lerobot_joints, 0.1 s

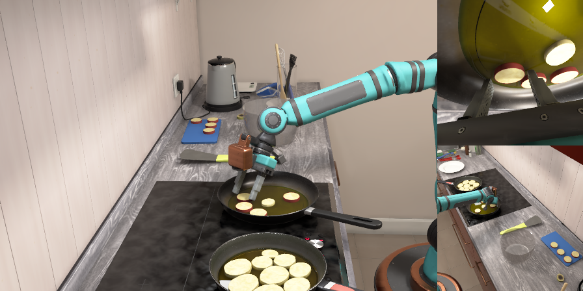R joints 13 4 101 26 49 -49, 793 -90 28, 52 22 -83, -40 92 0, 56. Camera 1311 1169 717, -31 -88 -37, -93 35 -5
{"j1.pos": 12.7, "j2.pos": 4.2, "j3.pos": 100.9, "j4.pos": 25.8, "j5.pos": 49.0, "j6.pos": -48.7, "grip.pos": 51}

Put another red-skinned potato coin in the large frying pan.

{"j1.pos": 13.7, "j2.pos": 3.8, "j3.pos": 96.9, "j4.pos": 24.3, "j5.pos": 52.9, "j6.pos": -46.3, "grip.pos": 51}
